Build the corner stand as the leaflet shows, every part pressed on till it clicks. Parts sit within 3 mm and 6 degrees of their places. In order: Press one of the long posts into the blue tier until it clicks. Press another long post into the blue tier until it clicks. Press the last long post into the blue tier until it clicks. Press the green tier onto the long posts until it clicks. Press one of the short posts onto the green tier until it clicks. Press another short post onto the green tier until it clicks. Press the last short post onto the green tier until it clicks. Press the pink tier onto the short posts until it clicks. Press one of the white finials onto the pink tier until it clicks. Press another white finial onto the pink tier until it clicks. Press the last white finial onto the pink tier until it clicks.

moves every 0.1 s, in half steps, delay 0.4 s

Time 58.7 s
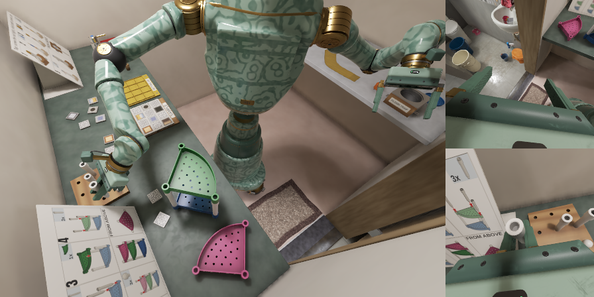C555 R404651311437562453440501580016e415592400 L633607360482567428417529547110e660619449

R600450477500474500500e522476477
R603456482500474500500e523482475
R605458486500474500500e525482476
R610468493500476500500e529486475
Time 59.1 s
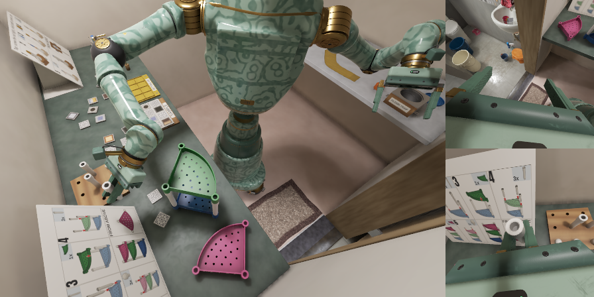C555 R423638304446562443427500569016e418587396 L633607360482567428417529547110e660619449

R612470494498476499500
R613478498500476500500
R614482501501474498500
R614486504501474498500
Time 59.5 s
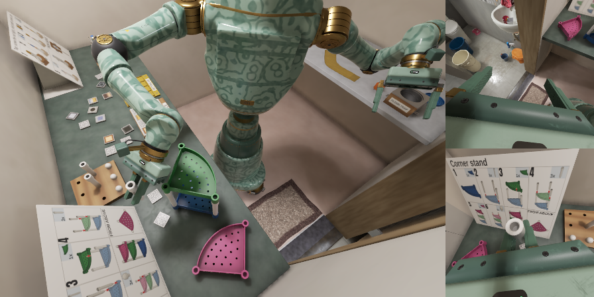C555 R445629300458562434416500554016e422583391 L633607360482567428417529547110e660620449

R614486504498476499500
R610488506500478500500
R600492505500478500500
R570510504500484500500
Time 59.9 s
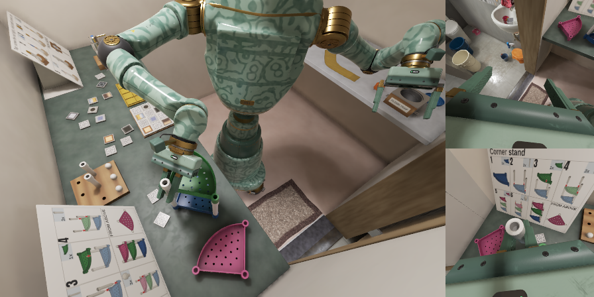C555 R468624299470562428408500539016e430580385 L633607360482567428417529547110e660619449

R537528502498492499500e520510491
R514526502
R504508501500498500500
hold
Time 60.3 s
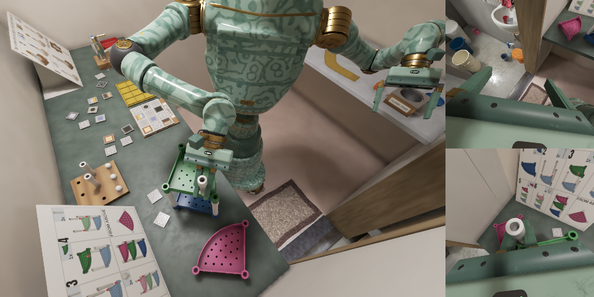C555 R491622300482563424403500523016e440580380 L634607360482567428417529547110e660619449

hold
R497500500
R497502500
R499506502497500500500
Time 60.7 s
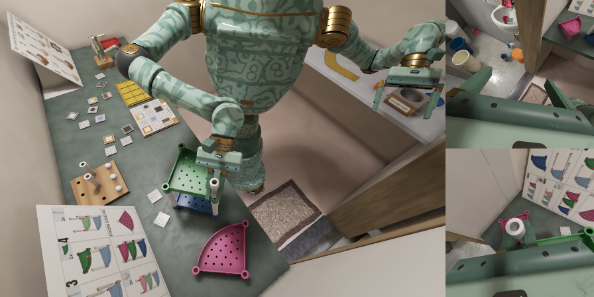C555 R496626300485562423402500519016e443582379 L633607360482567428417529547110e660619449

R500512503
R500516503
R499518502
R500518500
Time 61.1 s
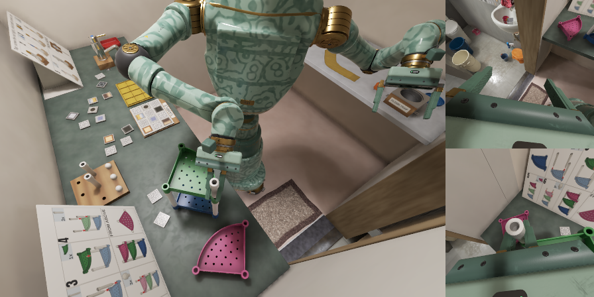C555 R496626300485562423402500519016e442582379 L633607360482567428417529547110e660619449

R500522500
R500524500
R499526502
R499528502
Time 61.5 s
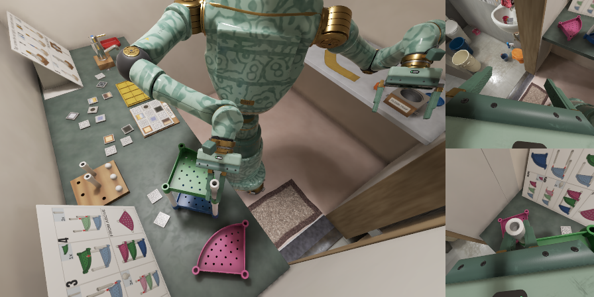C555 R496629300485561422402500519016e442584379 L633607360482567428417529547110e660619449

R498530499
hold
hold
hold
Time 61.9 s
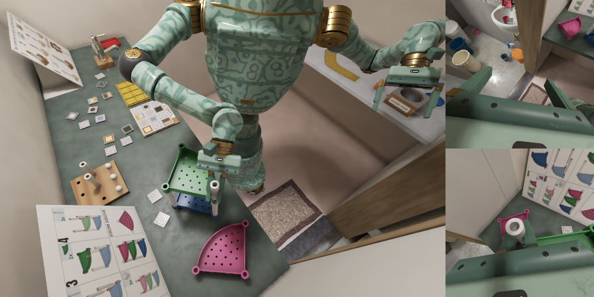C555 R496631300485560422402500519016e443585379 L634607360482567428417529547110e660619449

R498516499
R497504497
R497502497
R497500500500500500524
hold
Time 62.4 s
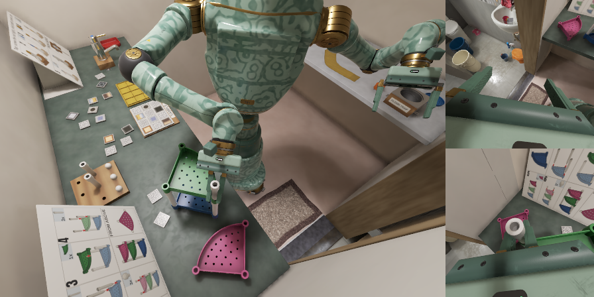C555 R496631300485560422402500519016e443585379 L634607360482567428417529547110e660619449

hold
hold
R500496500
R501474508
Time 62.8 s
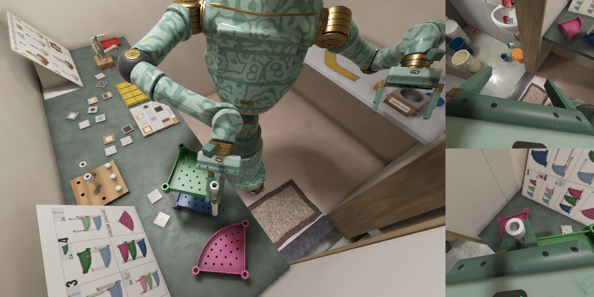C555 R496631300485562423402500519028e443585379 L633607360482567428417529547110e660619449

R502448517
R503424531500502500500
R498418546500504500500
R488442571500508500500
R476478592501512498500
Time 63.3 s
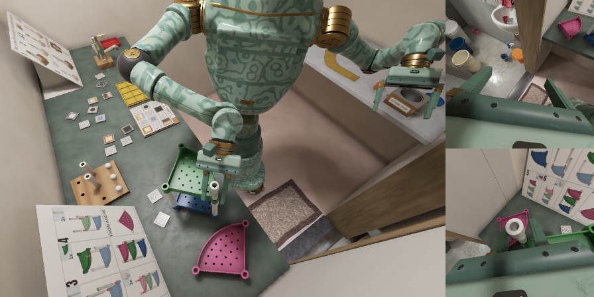C555 R496629301485562423402500519040e442584379 L633607360482567428417529547110e660619449

R461504600501516498500e464478522
R447518594500518500500
R430532574502518501500
R414542556503518500500
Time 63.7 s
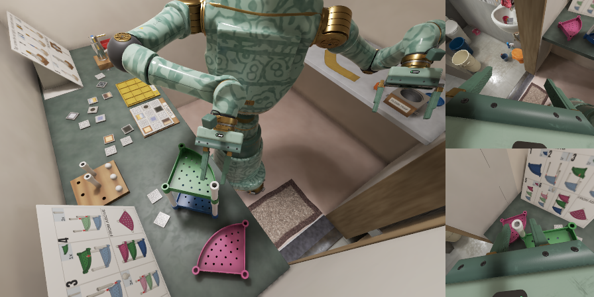C555 R495615310483561423402500521040e438575381 L634607360482567428417529547110e660619449

R404550540503518500500
R400552529502518501500
R400550520500518500500
R399550515500518500500
